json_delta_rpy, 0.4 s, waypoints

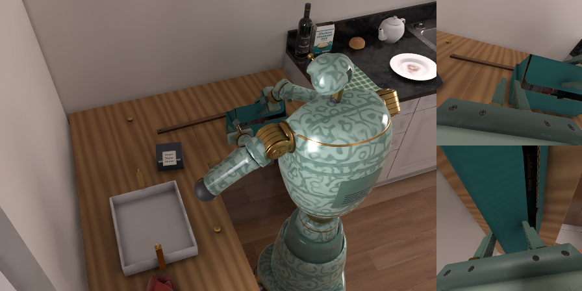R 504 52 167, 52 29 -80, -85 8 -52, 54. L 439 221 158, 94 -8 -34, -8 -100 1, 16. Base. Camera -820 810 1467, 65 -26 -72, -40 -92 -2

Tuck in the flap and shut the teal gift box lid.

{"right": {"position": {"x": -30.4, "y": 1.9, "z": -29.0}, "rotation": {"roll": -1.0, "pitch": -11.3, "yaw": 0.1}, "grip": 0.54}, "left": {"position": {"x": -2.2, "y": 6.5, "z": 2.5}, "rotation": {"roll": 0.1, "pitch": -0.1, "yaw": 0.2}}}
